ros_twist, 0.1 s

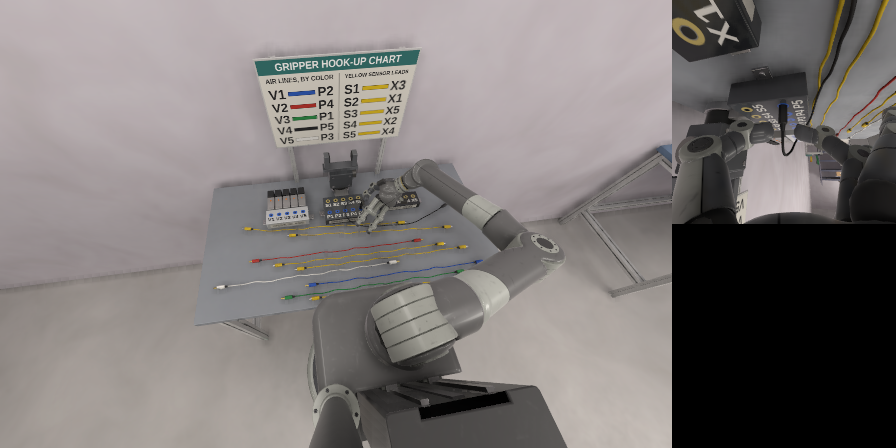R 583 -60 927, 16 66 -73, -96 27 4, 24, tips 0 -25 158, 30 124 158, 0 23 160, -30 118 163. Base. Camera 7 146 1761, 51 -8 -86, -15 -99 0

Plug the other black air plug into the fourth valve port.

twist: {linear: {x: -0.027, y: -0.086, z: 0.114}, angular: {x: 0.00, y: 0.00, z: 0.00}}
gripper: {position: 0.024}
thumb: {thumb_x: 0.000, thumb_y: 0.000, thumb_z: 0.000}
index: {index_x: 0.000, index_y: 0.000, index_z: 0.000}
middle: {middle_x: 0.000, middle_y: 0.000, middle_z: 0.000}
ring: {ring_x: 0.000, ring_y: 0.019, ring_z: -0.025}
cmd_vel: {linear: {x: 0.000, y: 0.000}, angular: {z: 0.00}}
